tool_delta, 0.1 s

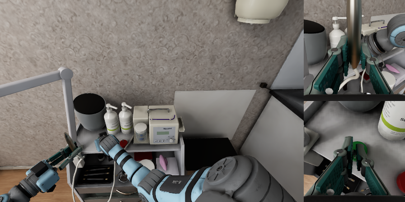R -267 633 505, -44 65 62, 84 7 53, 5. L -300 492 349, 50 2 86, 86 -1 -50, 17. Camera 1443, 0 59 81, 100 0 0

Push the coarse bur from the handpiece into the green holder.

R500501499500500500495 L501501500500500500483
